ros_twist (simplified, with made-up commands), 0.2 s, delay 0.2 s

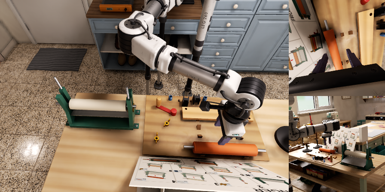R 685 338 123, 0 0 -100, -95 -32 0, 60. Base. Camera 1031 214 707, -55 -25 -80, -38 92 -2

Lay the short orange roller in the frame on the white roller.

twist: {linear: {x: 0.005, y: 0.029, z: -0.061}, angular: {x: -0.01, y: 0.01, z: 0.00}}
gripper: {position: 0.060}
cmd_vel: {linear: {x: 0.000, y: 0.000}, angular: {z: 0.00}}
